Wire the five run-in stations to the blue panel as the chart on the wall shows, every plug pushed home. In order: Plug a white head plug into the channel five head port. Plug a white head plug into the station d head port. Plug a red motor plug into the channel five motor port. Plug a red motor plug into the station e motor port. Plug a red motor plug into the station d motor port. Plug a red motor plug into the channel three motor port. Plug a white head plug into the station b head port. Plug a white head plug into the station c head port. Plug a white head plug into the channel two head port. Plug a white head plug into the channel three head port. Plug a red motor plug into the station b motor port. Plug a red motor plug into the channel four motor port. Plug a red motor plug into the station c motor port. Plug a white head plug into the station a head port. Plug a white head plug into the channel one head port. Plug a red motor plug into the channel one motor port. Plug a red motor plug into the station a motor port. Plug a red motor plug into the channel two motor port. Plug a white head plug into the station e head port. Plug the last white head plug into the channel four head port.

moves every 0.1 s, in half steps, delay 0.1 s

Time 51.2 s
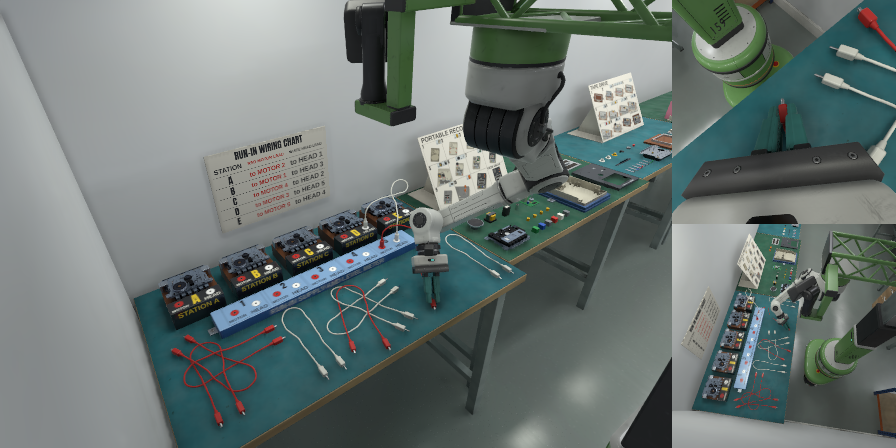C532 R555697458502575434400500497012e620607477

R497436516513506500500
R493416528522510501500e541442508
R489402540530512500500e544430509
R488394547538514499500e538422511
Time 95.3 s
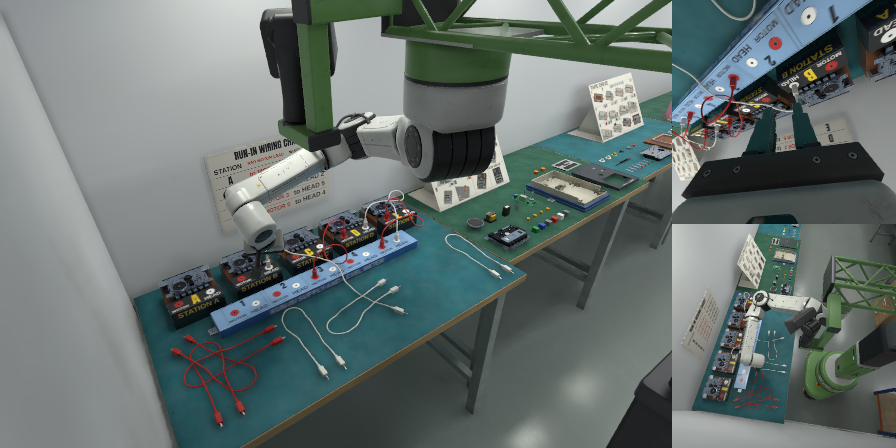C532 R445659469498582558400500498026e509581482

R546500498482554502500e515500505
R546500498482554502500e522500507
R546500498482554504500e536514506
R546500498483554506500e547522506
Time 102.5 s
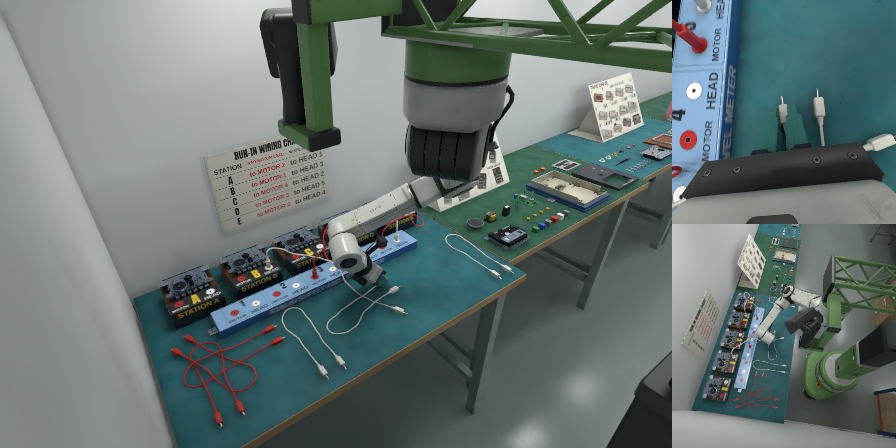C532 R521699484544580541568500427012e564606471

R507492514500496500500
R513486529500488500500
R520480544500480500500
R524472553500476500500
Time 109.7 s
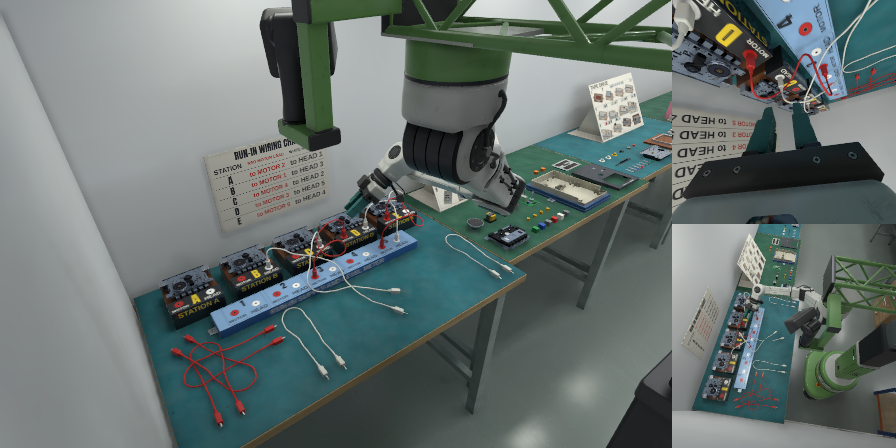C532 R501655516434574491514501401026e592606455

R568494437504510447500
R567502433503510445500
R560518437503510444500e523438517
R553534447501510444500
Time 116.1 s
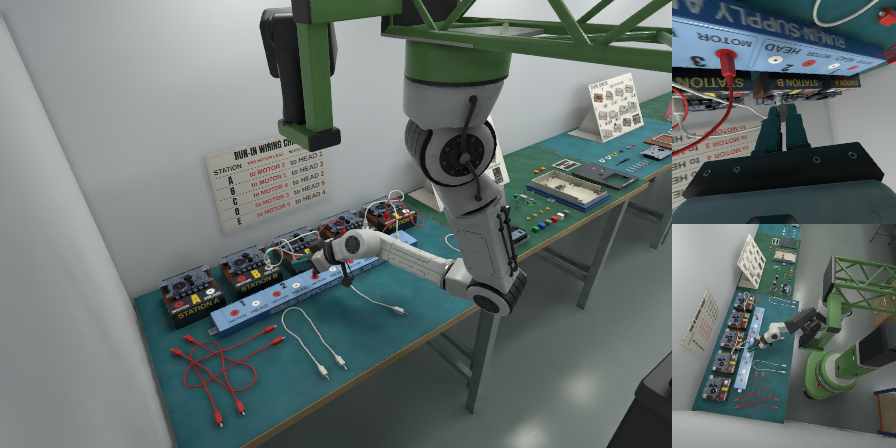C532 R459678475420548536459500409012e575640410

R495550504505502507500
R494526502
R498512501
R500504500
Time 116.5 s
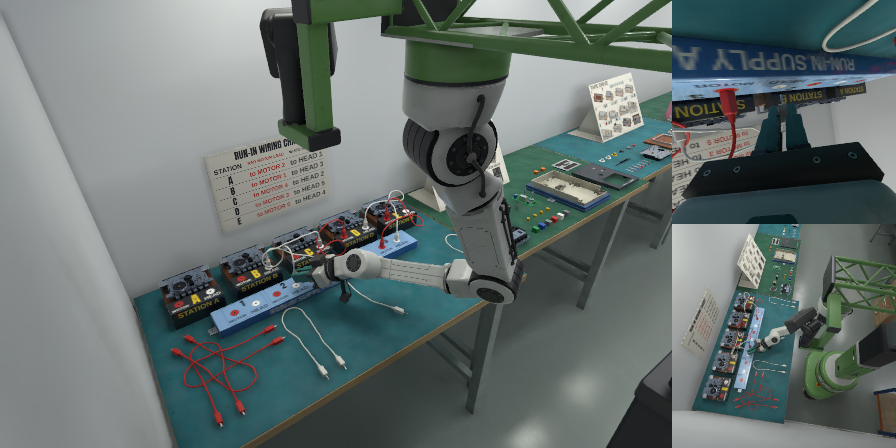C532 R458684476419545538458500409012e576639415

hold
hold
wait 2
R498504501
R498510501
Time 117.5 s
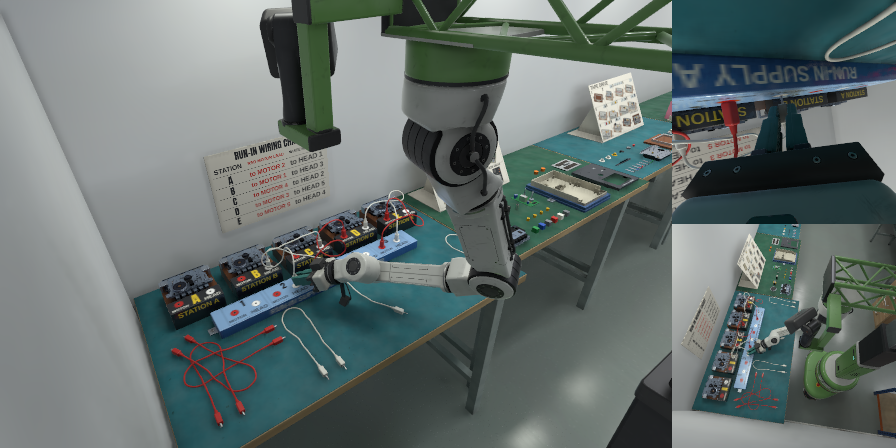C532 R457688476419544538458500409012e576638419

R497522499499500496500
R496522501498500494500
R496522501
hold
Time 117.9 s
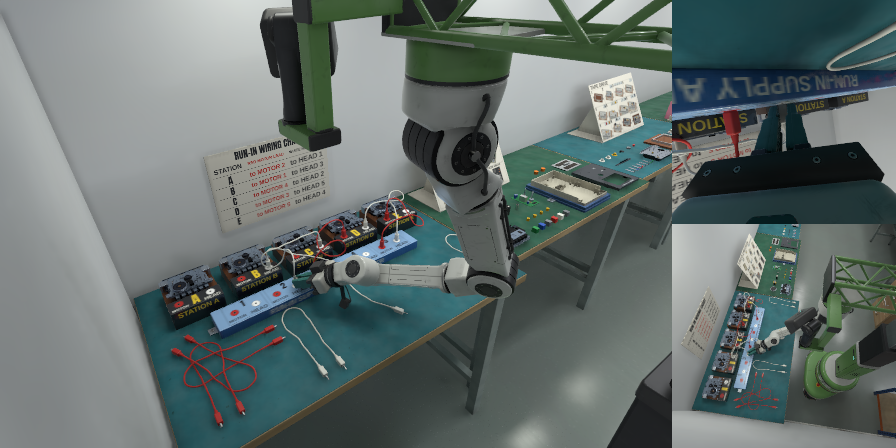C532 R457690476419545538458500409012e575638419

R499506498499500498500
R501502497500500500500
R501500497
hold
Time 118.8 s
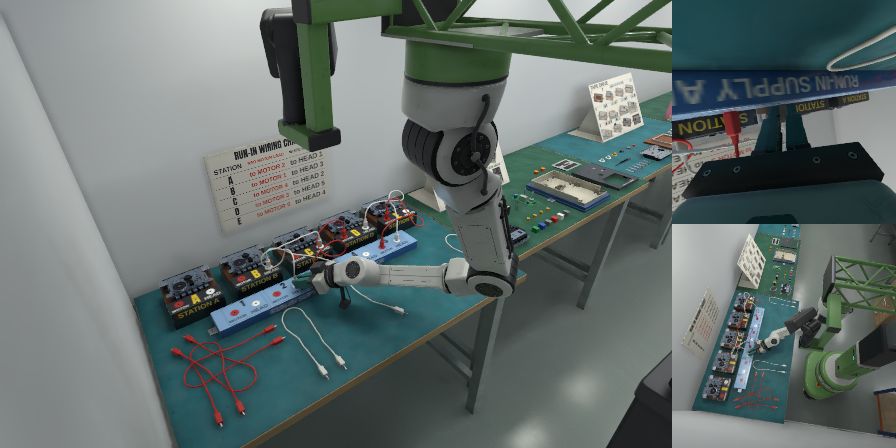C532 R457690476419545538457501410020e575638419

hold
hold
R502498499
R506494498
R514480493
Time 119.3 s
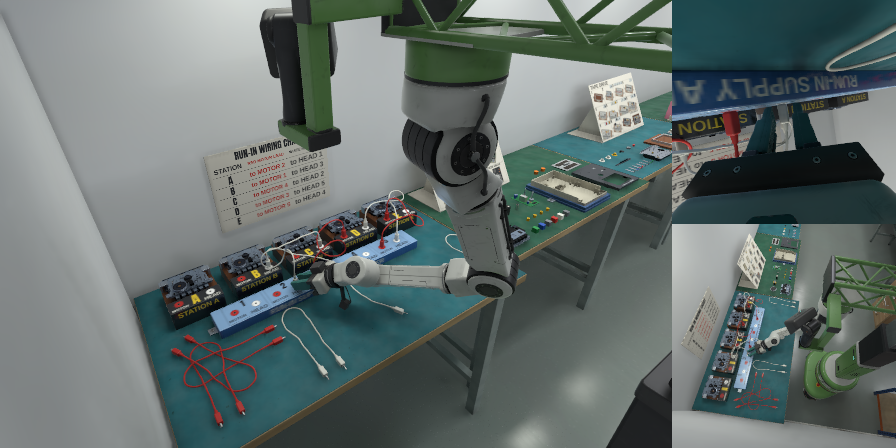C532 R458690476419545538457500410026e576638418

R527462488
R542446480
R551432477e556478460
R556424473e561472463
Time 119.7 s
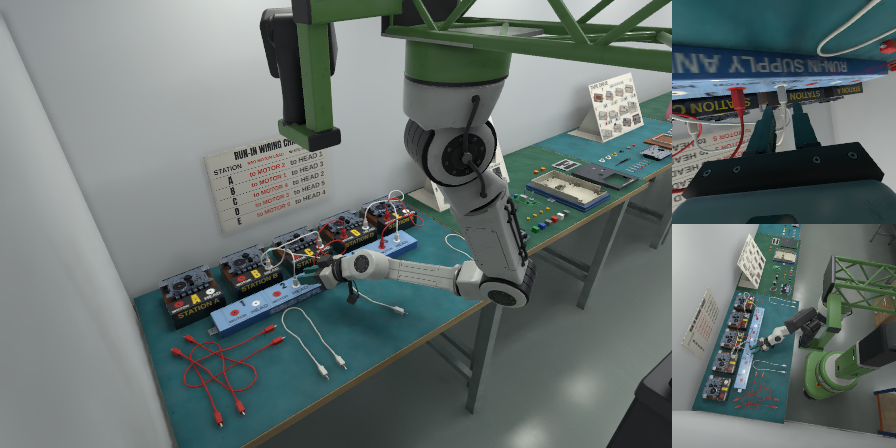C532 R466679472419545539457501410026e583636409

R558424472e558468462
R554430474496496495500
R550440475493492488500
R544456475488488474500
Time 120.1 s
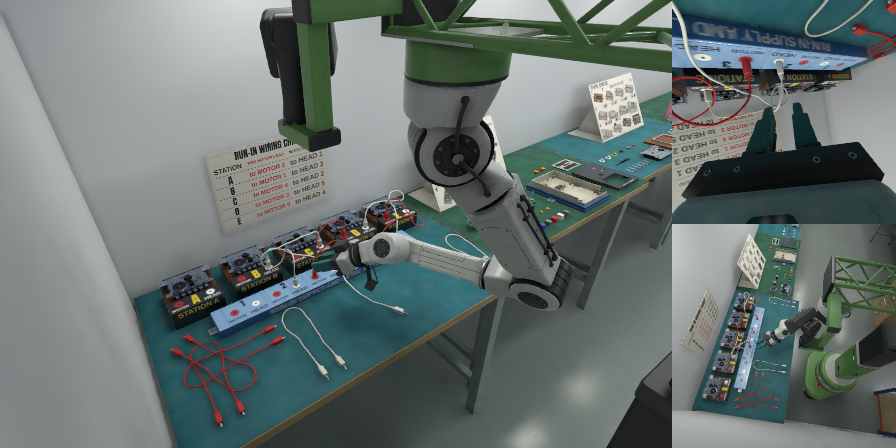C532 R478664467421549536459500409026e594630401

R537474478484484461500
R534488481482482451500
R532494482483480447500
R532496482484478444500
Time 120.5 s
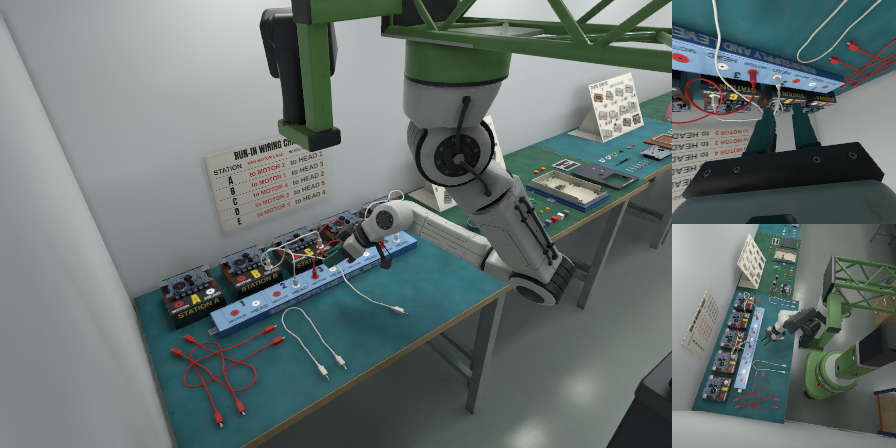C532 R485661462438576519471500404026e592631408

R532496482486478443500
R529496481488478443500
R529496481492474443500
R525496482497464450500
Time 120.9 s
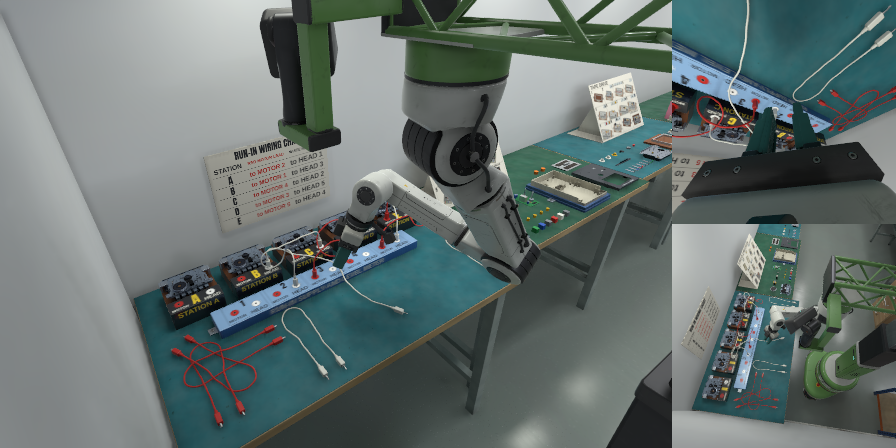C532 R492660458471596504488501401026e582632428

R522498485500446460500
R517500489500426472500
R514502491503410484500
R511504494504400492500
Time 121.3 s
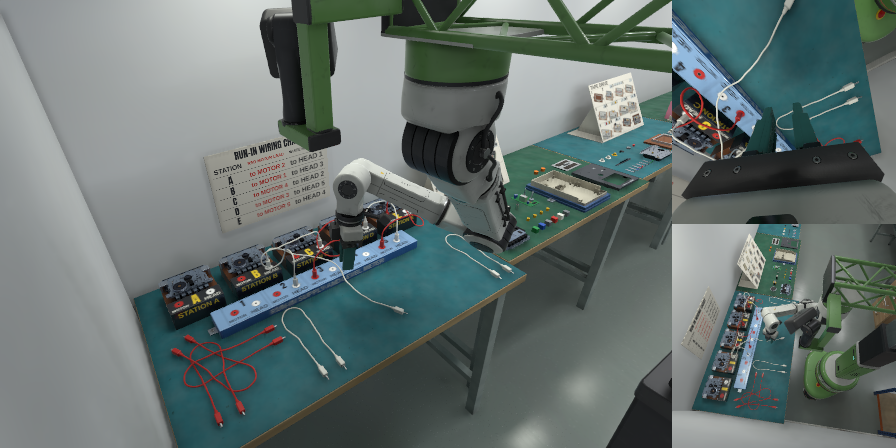C532 R496660456493600497538500408026e580623446

R511504494503396497500e514442561
R511504494501396497500e509444554
R512502491503396497500e507440553
R510504492504396499500e504438552
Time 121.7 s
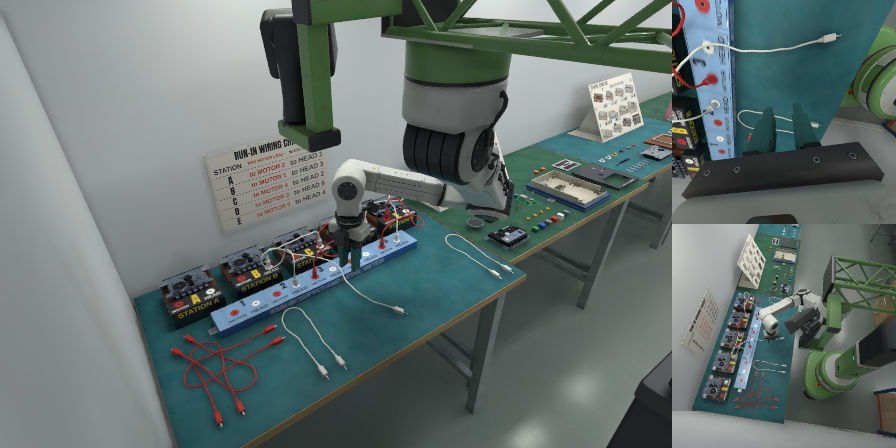C532 R498661454499600496592500461026e582610459

R511504494504396500500e503438548
R511504494504396500500e501438544
R511502494504396500500e500436540
R510502492505396502500e499436537
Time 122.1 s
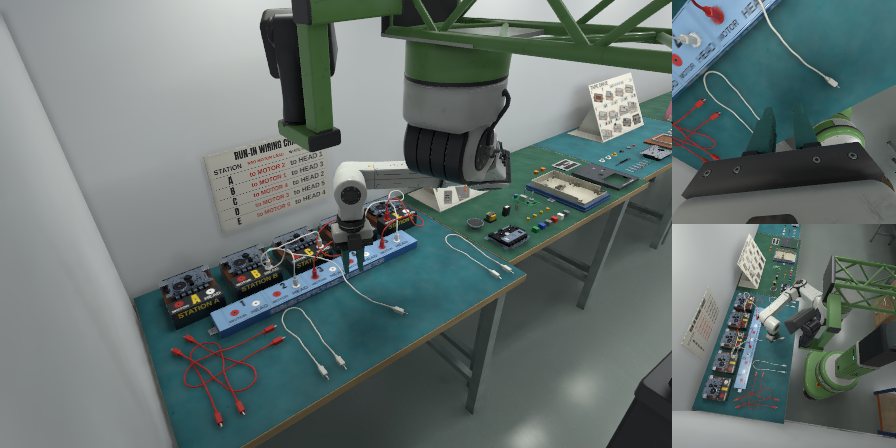C532 R501662453500600500593500536026e582597468

R512504493503396503500e499438532
R512504493503396503500
R511502494501396504500
R511502494502394506500
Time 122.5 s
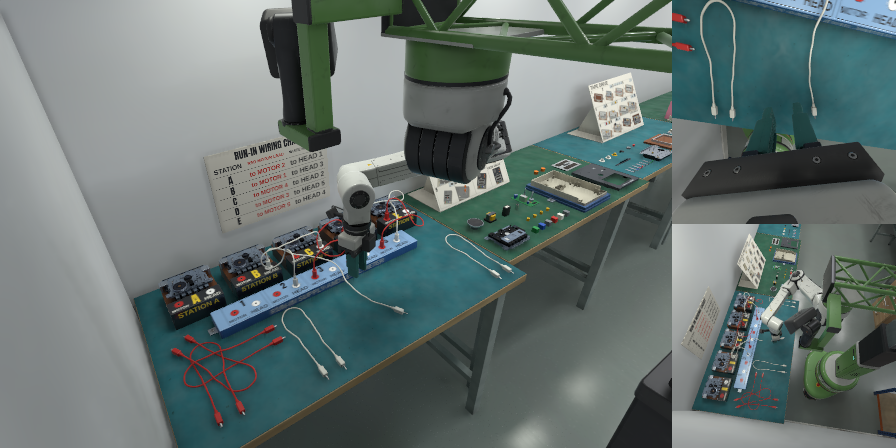C532 R503663452497600502541500591026e581583476

R511504494500394506500
R510504492500396504500
R511504494498396505500e484438521
R511502494498396505500e476444517
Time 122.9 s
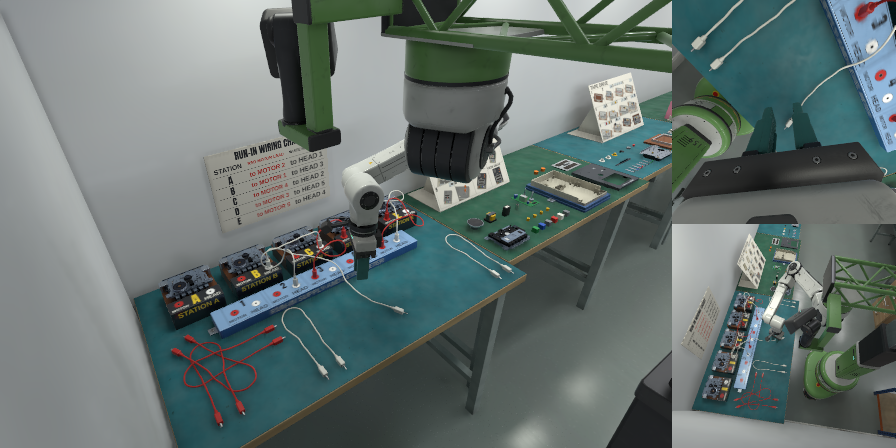C532 R505664450494600498465500594026e577569481

R511502494497396503500
R511504494497396503500
R512504493494394502500
R512504491494394502500
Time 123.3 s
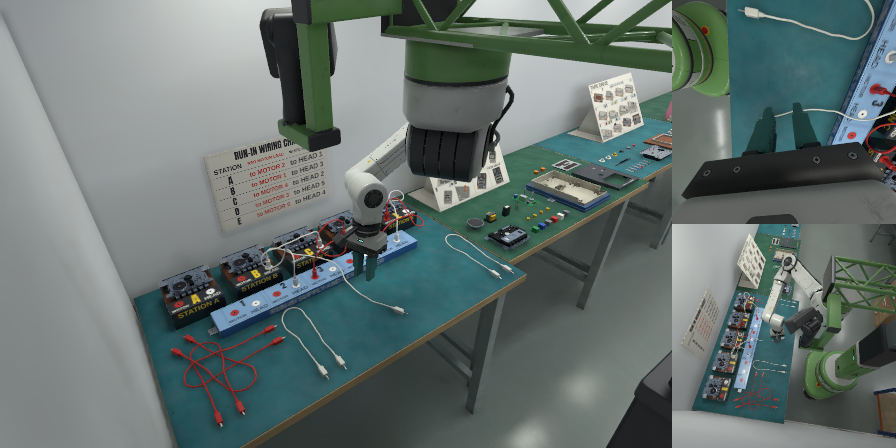C532 R508665449496599491410500543026e568556485

R511504494494396502500e454472513
R511506494493400498500e489512506
R511512494489404498500e513546495
R511524494483416494500e509564495
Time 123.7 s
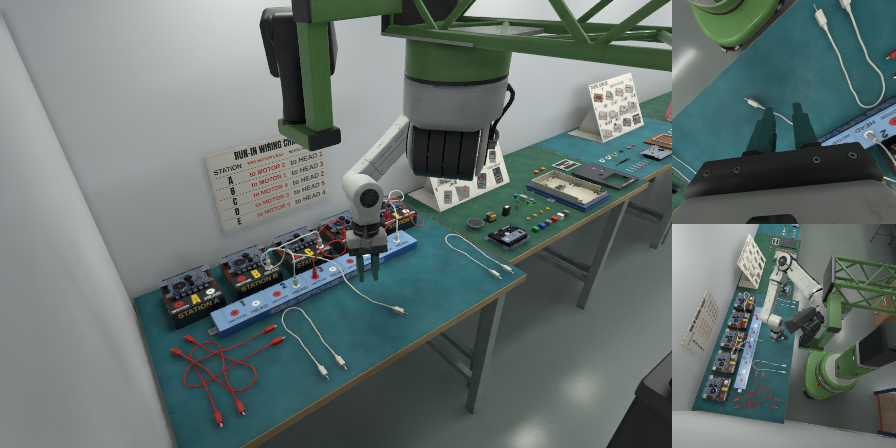C532 R510666448505599485404500470026e564557487

R511538494474430488500e487568499
R508554493469444479500e464582500
R511560494467454474500e450590497
R510564492467460469500e437598491
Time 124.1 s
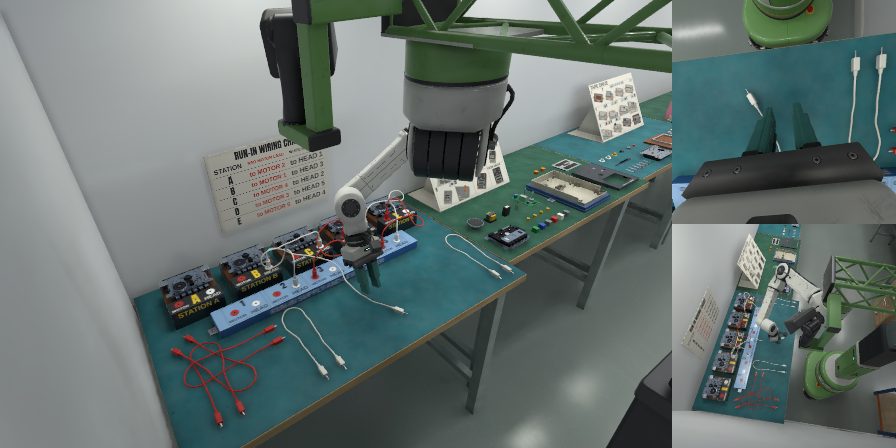C532 R512677446527592471426500433026e558574486

R509562495471462468500e431594485
R507552495477468472500e434580482
R505536496484476480500e455562482
R503522497491486488500e476542486
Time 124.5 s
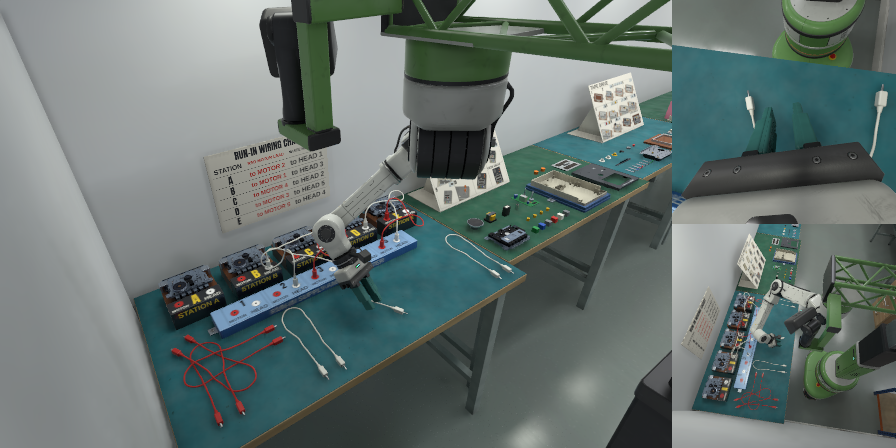C532 R514688445552578464444500417026e546591483

R502510499498494494500e490522491
Re497506497
hold
R500498500500500500500
hold
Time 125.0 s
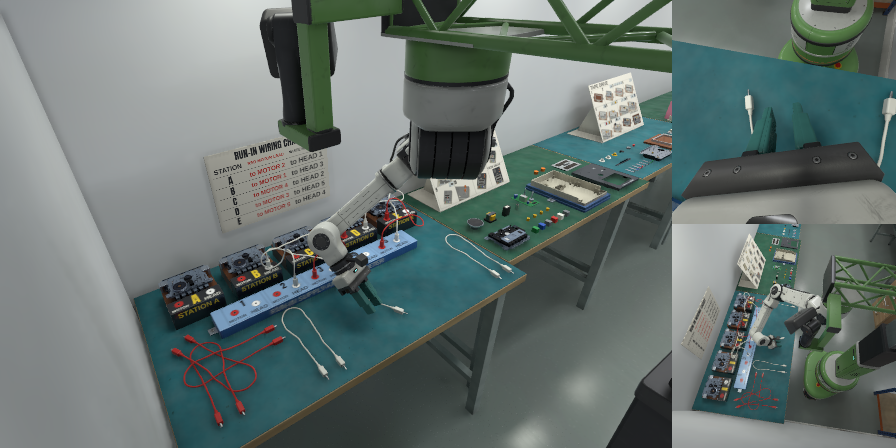C532 R514689445555576465446500416026e545594482

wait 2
R505502502
R513504506
R529506515
R546510521
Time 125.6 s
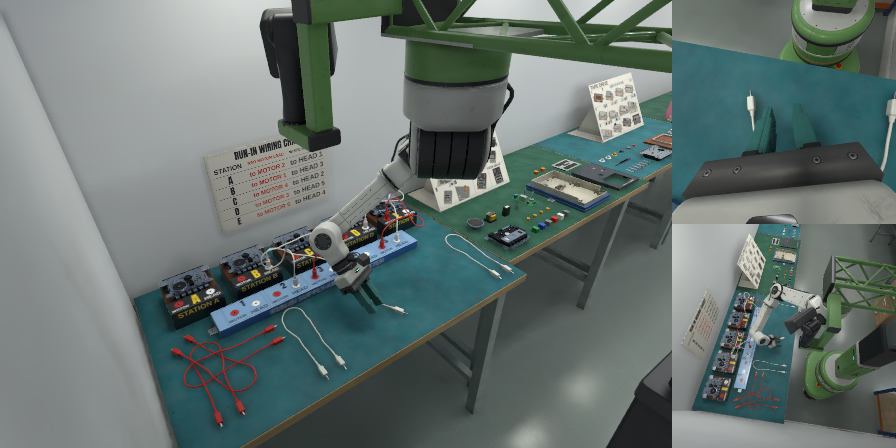C532 R517690447555576465446500416026e547593482

R559516527e560506489
R564520530e566514482
R554524525499502498500e546512485
R536524517
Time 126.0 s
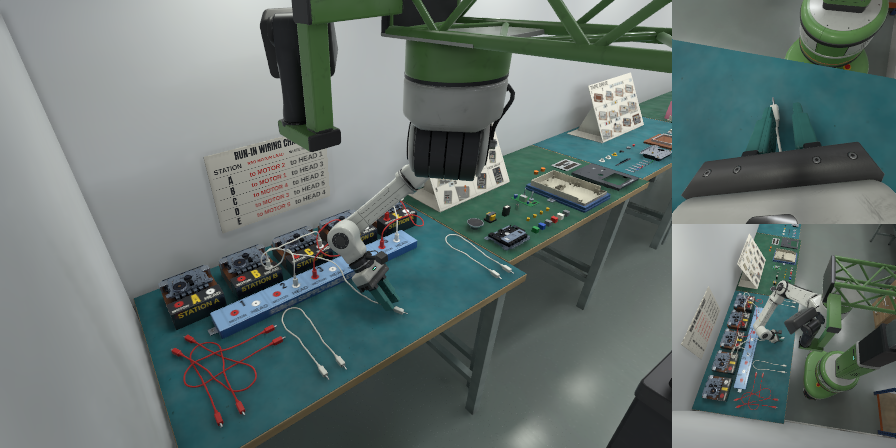C532 R529694453555575464445500416026e558595479

R518526508
R505522502
R500516500
R500508500
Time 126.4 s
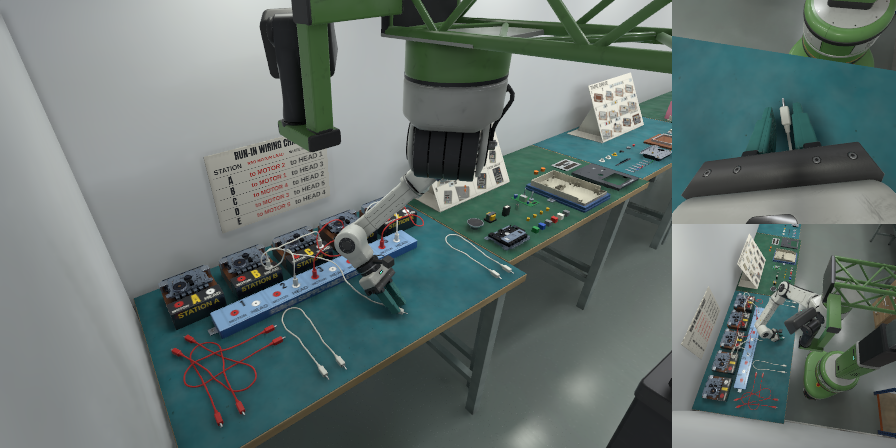C532 R531699454555575464445500416026e558597478

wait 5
R500500500500500500474
hold
hold
hold
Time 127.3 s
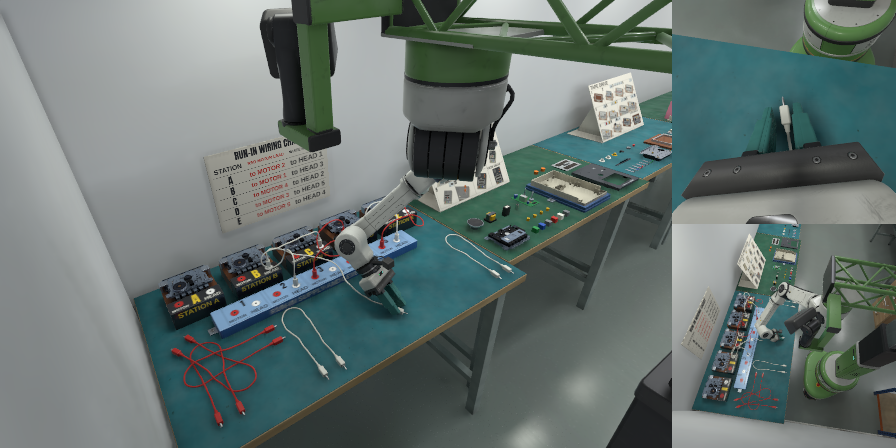C532 R531699454555575464445500416021e558598478

hold
hold
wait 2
R500496500
R500492500
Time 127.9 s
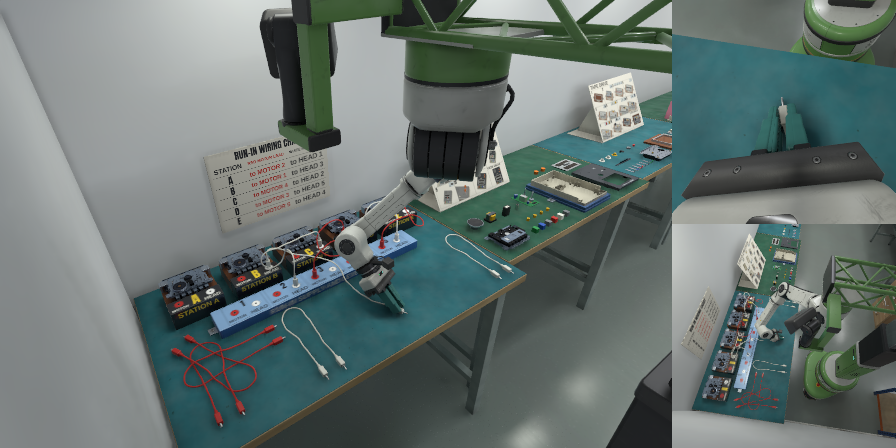C532 R531699454555575464445500416012e558597478

R499478503501500504500
R496456506505500507500
R489430510510500516500
R480408520516502526500e564418513
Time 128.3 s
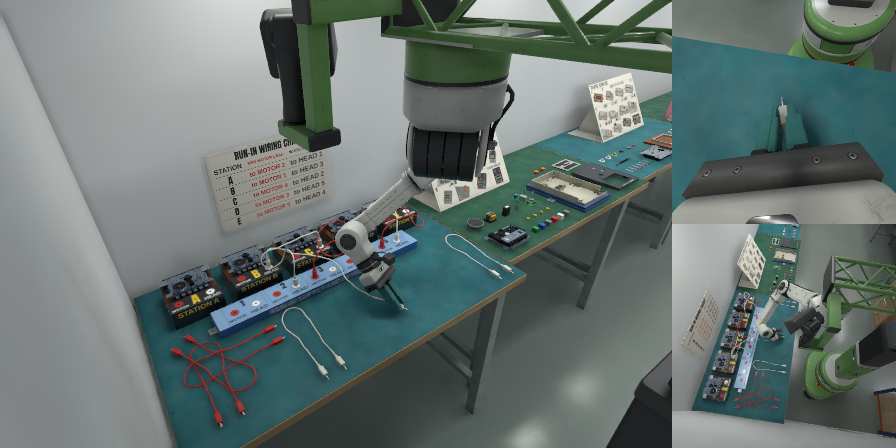C532 R531693455552578466446500416012e563589480

R472392529524502536500e584410501
R468386535529502543500
R463390539529502545500
R458398543530502547500
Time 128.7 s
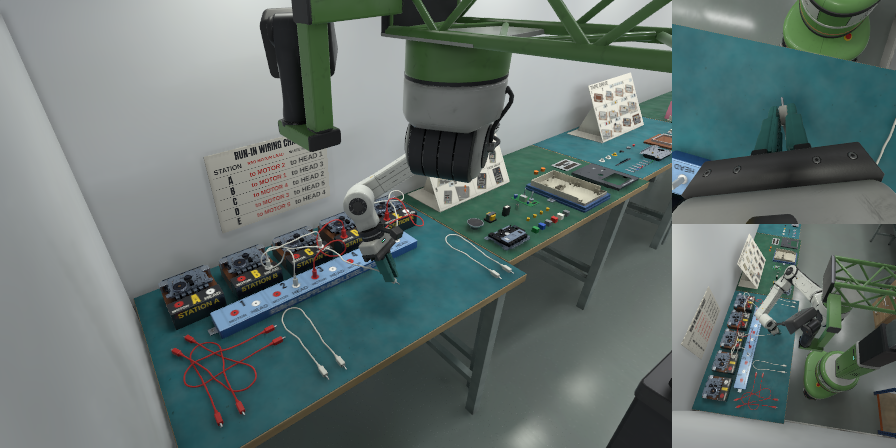C532 R525670461528594482444500417012e581569479

R449420553530502547500e570450466
R436448568532502546500
R423476581532502546500
R415492589532502548500
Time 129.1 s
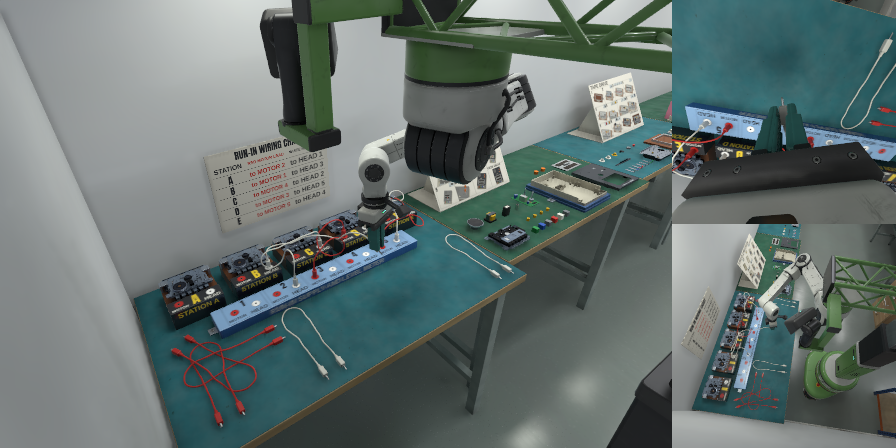C532 R512655474495600504443501418012e592563473

R421512587532502548500e524564472
R431532574532504548500
R450560555534504547500
R472590534534502545500e536636412
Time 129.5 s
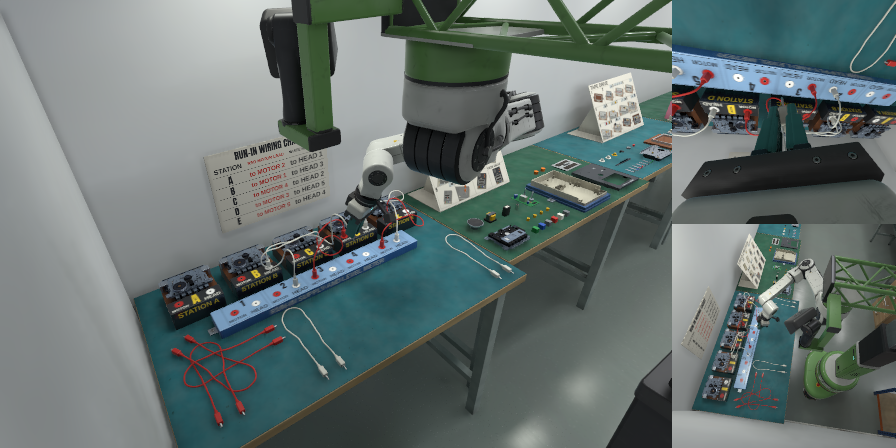C532 R497659491462588527441500419012e597579466

R487606516530502540500
R493604505524502532500
R493588498516500520500
R490564497508500510500
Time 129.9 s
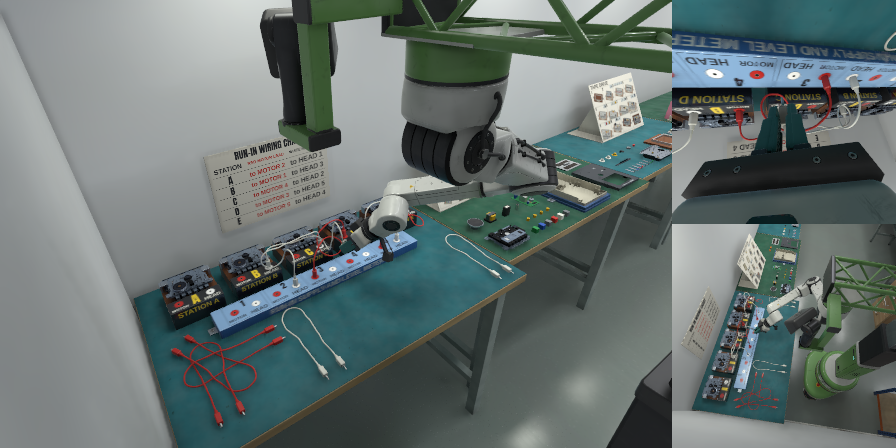C532 R494679495441568544441500420012e600603448

R482538496
R473518495
R466508495
R469502497
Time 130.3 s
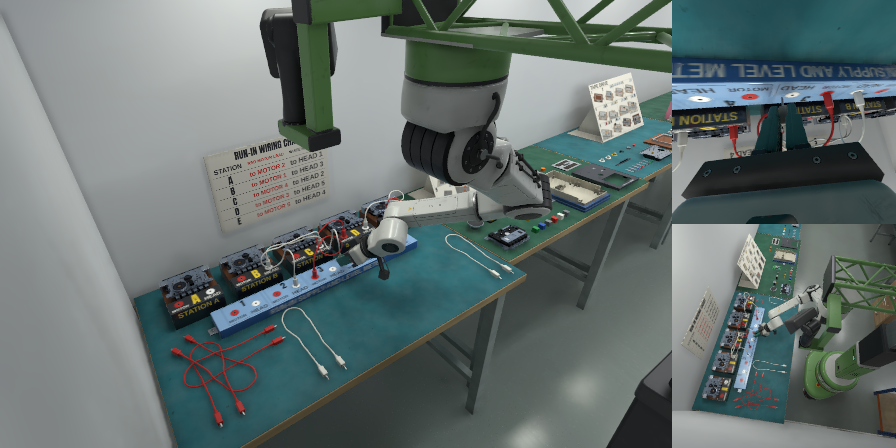C532 R489686494440566545441500420012e596610447

R476500498
R487500499
R494500500
hold
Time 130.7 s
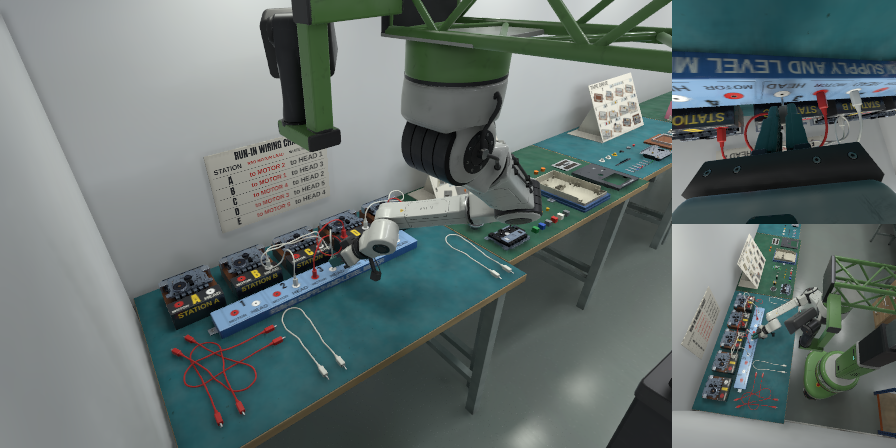C532 R485686494440566545441500420012e593612447

hold
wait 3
R500502500
R498506501
R498512501
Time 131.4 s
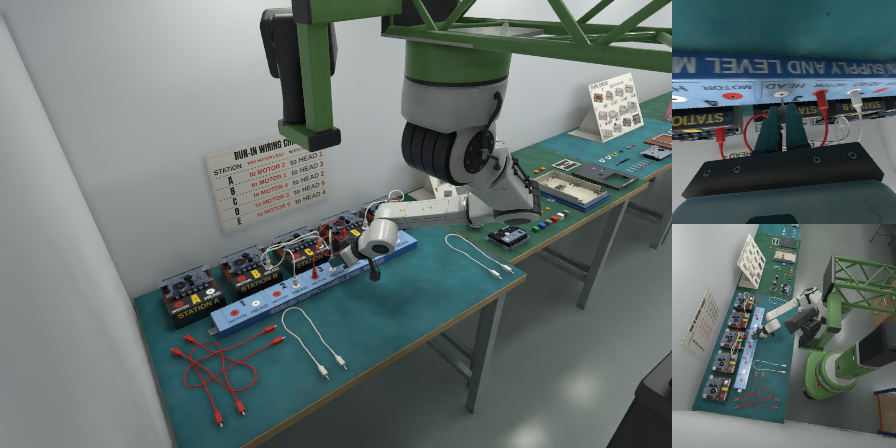C532 R485687494440566545441500420012e593612447

R499516498
R499516498
R500520500
R498522501497500497500
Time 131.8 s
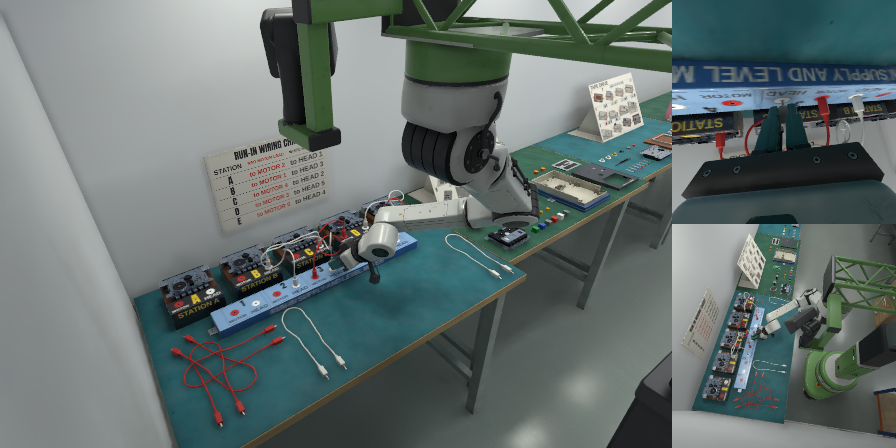C532 R484689494439565545440500420012e592614446

R496522501
R496522501496500495500
R498512501
R500508500499500498500
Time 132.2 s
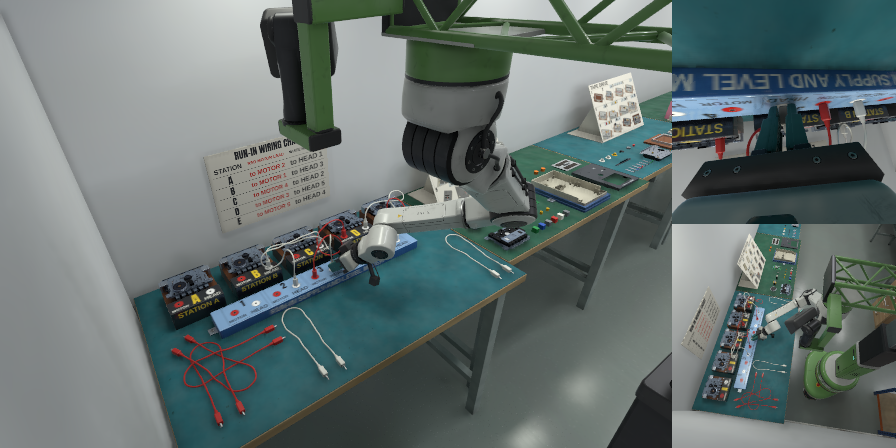C532 R484691494440566545440500420012e591614447

R501502497501500502500
hold
hold
R499502498499500498514
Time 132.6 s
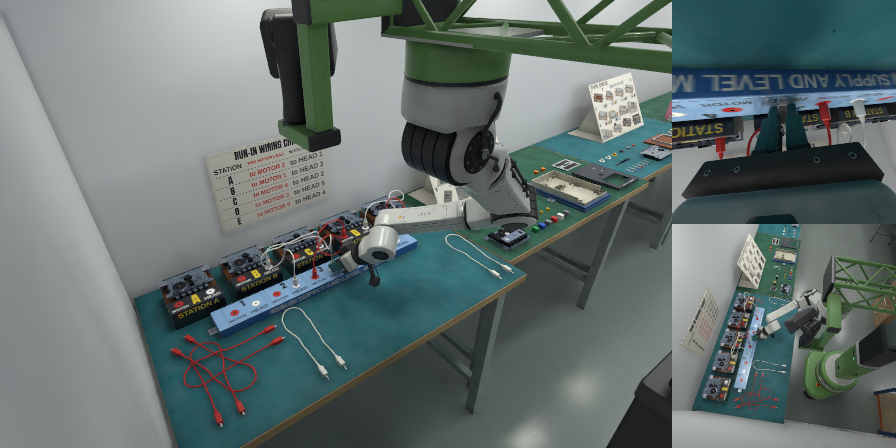C532 R484691494439565545440500420012e592614446

hold
hold
hold
hold
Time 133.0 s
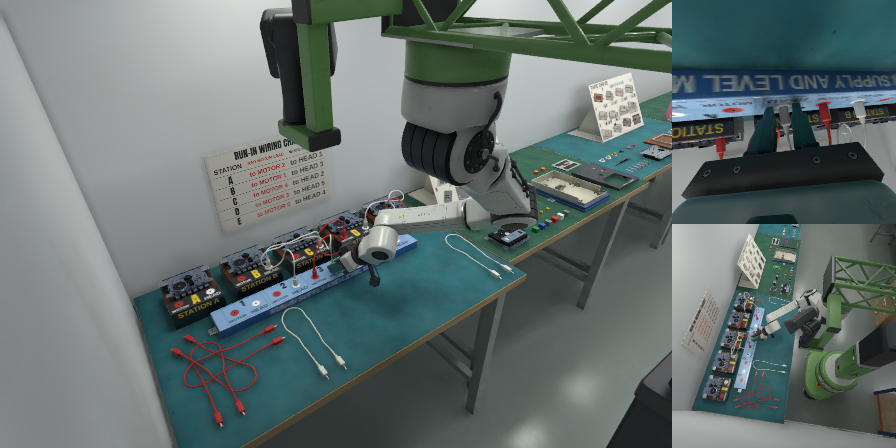C532 R485691494440566545440501420026e591614446

hold
hold
R501496497
R506488493
R520472486
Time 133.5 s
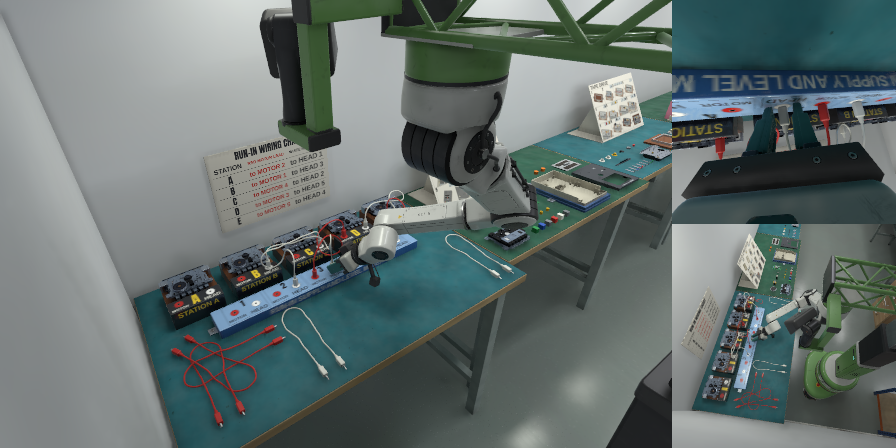C532 R485690493440566545440500420026e592614446

R532454478e542476480
R542438470e554464474
R543432461497500499500e556458473
R531436450493502492500e541466478
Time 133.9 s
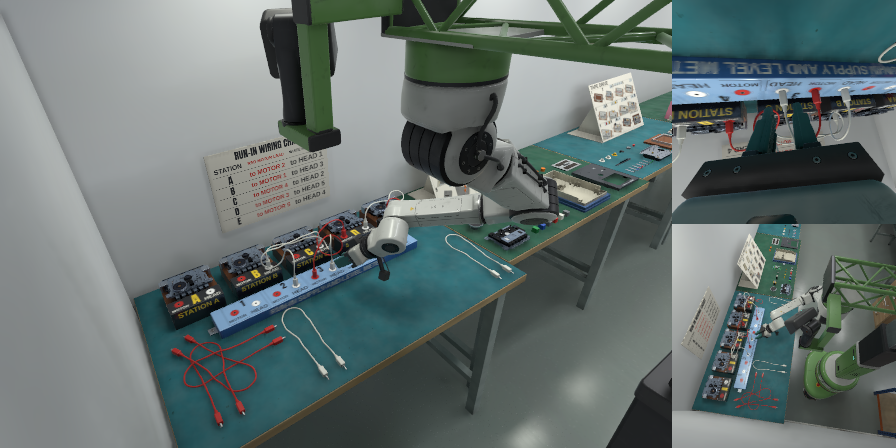C532 R493678487440566545440500420026e603607441

R510450439488504485500e517486489
R478470423480506475500e476520511
R454488408473508467500e433554531
R439496397468508460500e395574545
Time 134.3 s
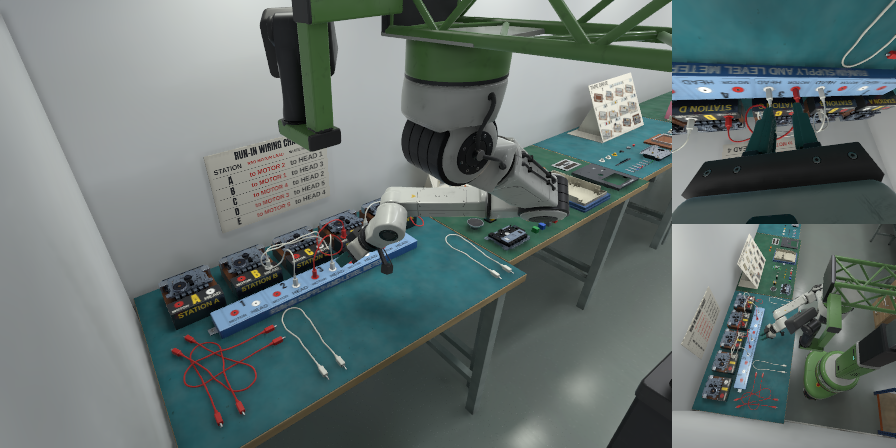C532 R490671471454581537437500422026e599610442

R435498394466510459500e365582545
R434500390463510458500e343584532
R434500390463510458500e332582513
R434500390464510460500e331574492
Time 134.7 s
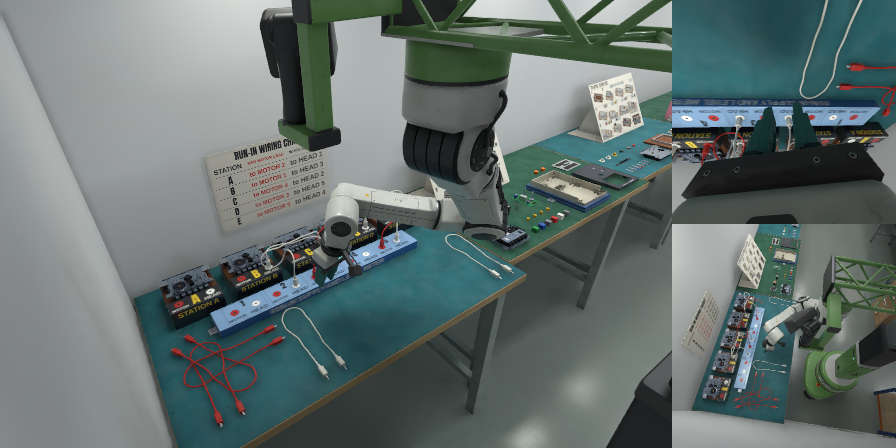C532 R477670449482597516432500427026e569627449

R437502393465510462500e340562471
R443502402466510466500
R450502412470508471500e383512494
R452502415471508472500e394486524
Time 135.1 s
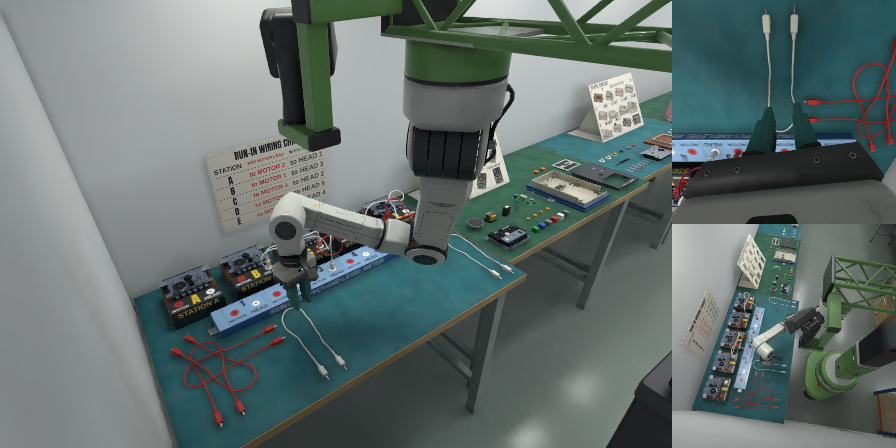C532 R464671428508599491427500432026e539635445

R446502411466508472500e391470534
R441504402463508469500e386462527
R443518404460510468500e392462514
R447538413459512468500e404468501
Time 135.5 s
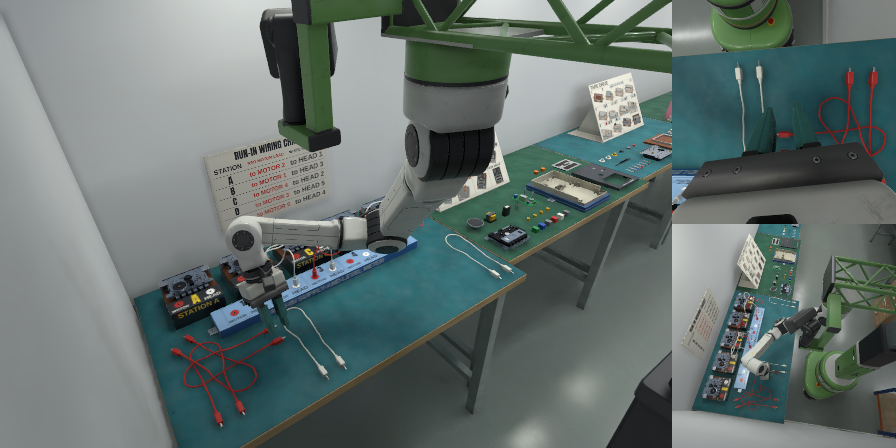C532 R453672408530589466423501436026e515628450

R455560429459512470500e420484478
R462574444463510475500
R475566460470508483500
R485548478481506490500
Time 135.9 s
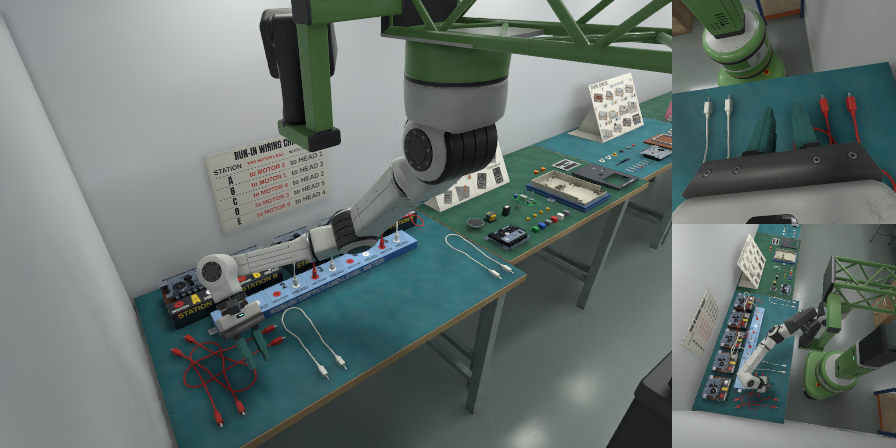C532 R445686395543569442419501441026e499627443

R491526493492504495500
R495510498497502499500
hold
hold
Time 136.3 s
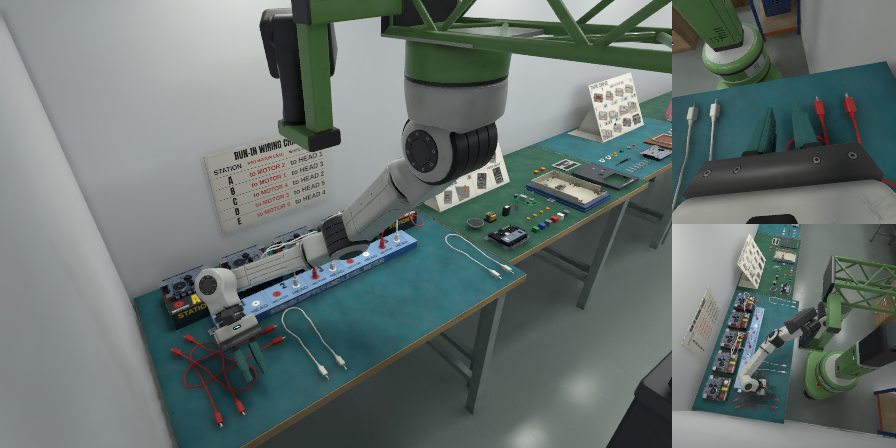C532 R444689394544566438418501443026e496626440

hold
R497500499
R495502491498500501500
R484508480497500499500
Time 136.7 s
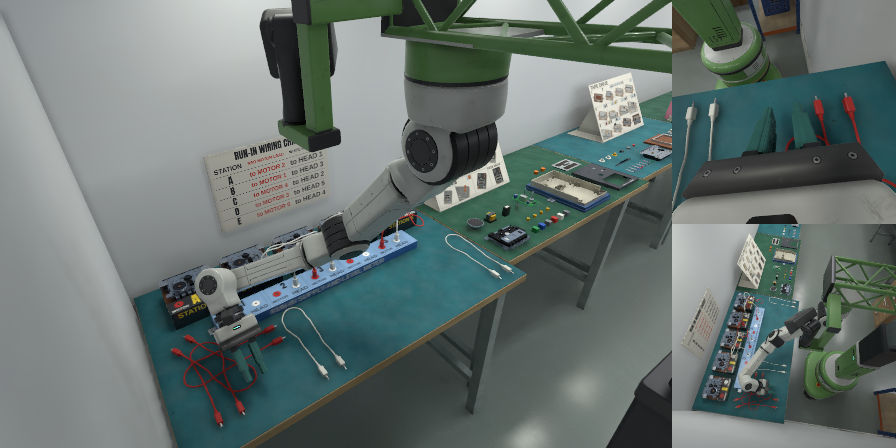C532 R443689393543566438418500443026e496626440

R475512467497500497500
R467516457497500497500
R466522455495500498500
R474526465
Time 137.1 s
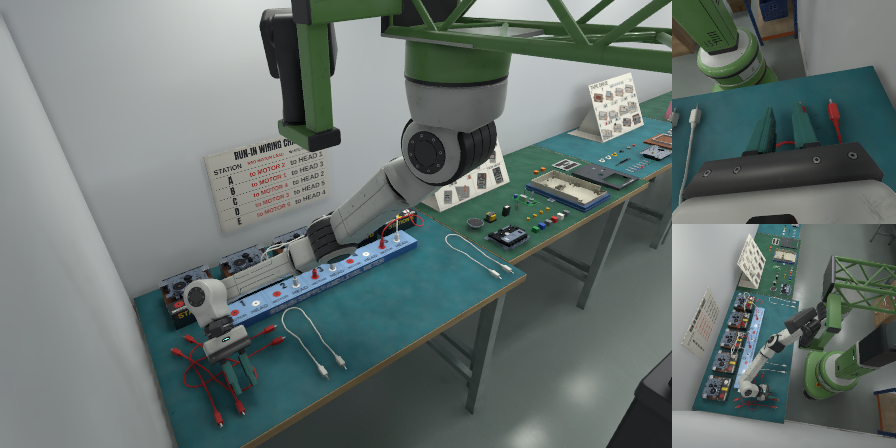C532 R437693385545562436418500442026e486624432

R484526478497500499500
R492524490
R497520497
R500514500
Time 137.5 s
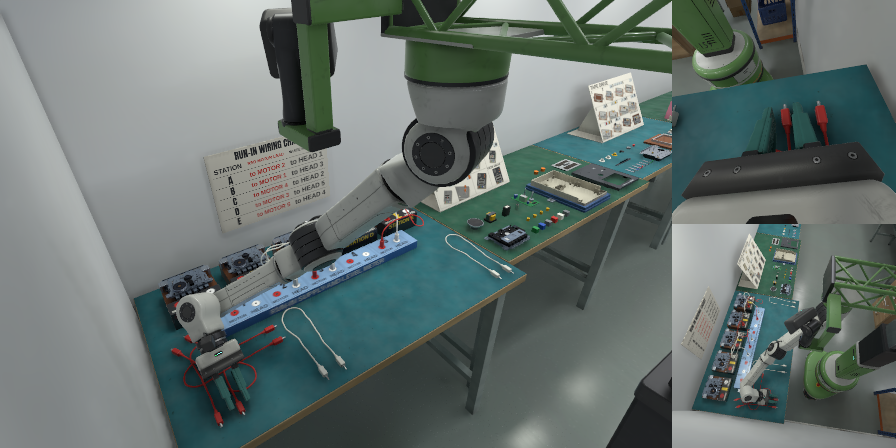C532 R434698382546561436418500442026e480622425

R500506500
hold
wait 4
R500500500500500500474
hold
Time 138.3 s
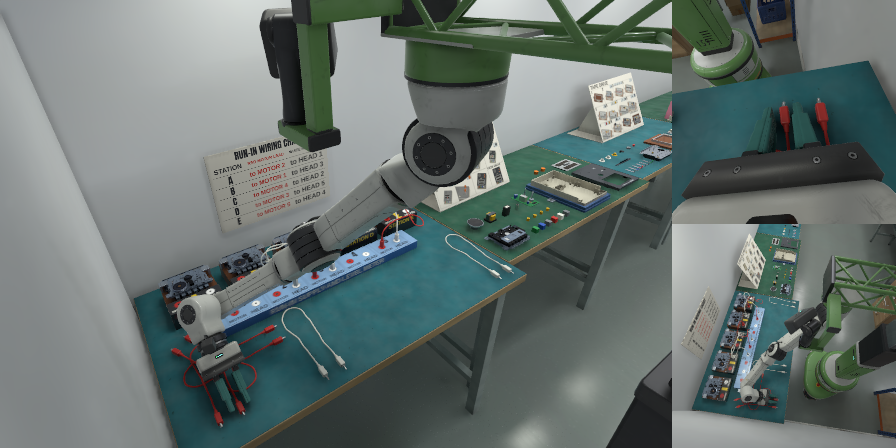C532 R434699382545561436418500442026e479622425

hold
hold
hold
hold
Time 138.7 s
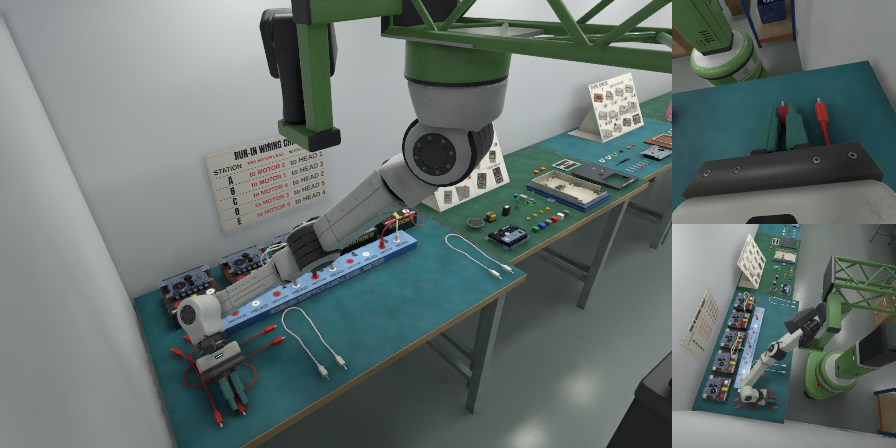C532 R434699382545561436418500442012e479622425

R502498499
R503496497
R509494488
R518490474
